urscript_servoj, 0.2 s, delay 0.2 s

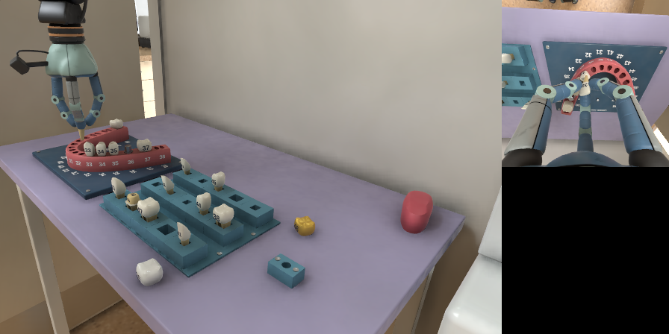R joints -30 11 108 -7 52 -28, 369 213 126, 0 -1 -100, 47 88 0, 12, tips 0 -14 147, 13 7 147, -12 7 147. Torso joints 198. Base. Camera 94 -510 335, 68 62 -40, 68 -73 4
servoj([-0.5245, 0.1893, 1.8903, -0.1239, 0.9058, -0.4854])
rq_move(233)
set_thumb([0.000, -0.014, 0.147])
set_index([0.013, 0.007, 0.147])
set_middle([-0.012, 0.007, 0.147])
set_torso([0.198])
set_base([0.000, 0.000, 0.0000])

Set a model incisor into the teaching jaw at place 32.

servoj([-0.5560, 0.2024, 1.8750, -0.1203, 0.9062, -0.5040])
rq_move(255)
set_thumb([0.000, -0.011, 0.146])
set_index([0.008, 0.003, 0.145])
set_middle([-0.008, 0.005, 0.145])
set_base([0.000, 0.000, 0.0001])
